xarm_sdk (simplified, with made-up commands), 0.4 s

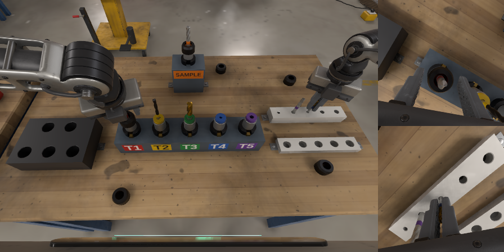R 478 -391 61, 0 0 -100, -49 -87 0, 5. L 389 163 142, 33 10 -94, 32 -95 0, 53. Base. Head 0 57. Camera 110 0 517, 54 0 -84, 0 -100 0
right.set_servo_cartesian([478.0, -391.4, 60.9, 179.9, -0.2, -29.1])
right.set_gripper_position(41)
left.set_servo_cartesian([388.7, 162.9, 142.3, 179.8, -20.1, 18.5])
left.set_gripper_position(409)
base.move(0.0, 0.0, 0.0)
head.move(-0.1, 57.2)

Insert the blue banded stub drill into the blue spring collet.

right.set_servo_cartesian([478.2, -391.3, 61.0, 179.9, -0.2, -29.1])
right.set_gripper_position(0)
left.set_servo_cartesian([388.8, 164.0, 166.2, 180.0, -18.0, 28.9])
base.move(-0.2, 0.0, 0.0)
head.move(0.0, 57.1)
